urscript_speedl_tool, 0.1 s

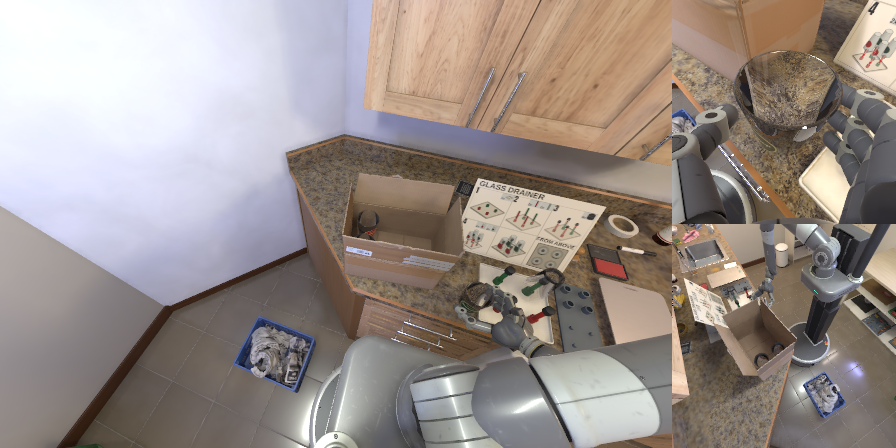R 464 837 292, -35 46 82, 92 0 39, 101, tips 0 -64 176, 30 61 178, 0 61 178, -30 61 178. Base. Camera 1849, 0 80 59, 100 0 0

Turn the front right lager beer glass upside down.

speedl(in_tool([-0.068, -0.004, 0.019, -0.01, 0.90, 0.02]), a=5)
rq_move(93)
set_thumb([0.000, -0.013, 0.000])
set_index([0.000, 0.000, 0.000])
set_middle([0.000, 0.000, 0.000])
set_ring([0.000, 0.000, 0.000])
set_base([0.000, 0.000, 0.00])
